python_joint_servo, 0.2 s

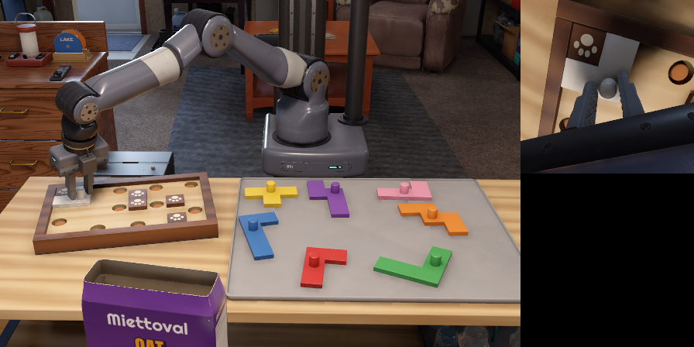R joints 44 67 32 -15 82 94, 490 -490 912, -18 -18 -97, -69 72 0, 27. Torso joints 479. Base. Camera 1685 -47 1548, -90 -4 -44, -4 100 -1
arm.servo_j([0.764, 1.162, 0.555, -0.259, 1.438, 1.647])
arm.gripper.move(0.027)
torso.move(0.479)
base.move(0.000, 0.000, 0.000)

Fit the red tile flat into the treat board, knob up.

arm.servo_j([0.764, 1.159, 0.547, -0.259, 1.449, 1.644])
arm.gripper.move(0.034)
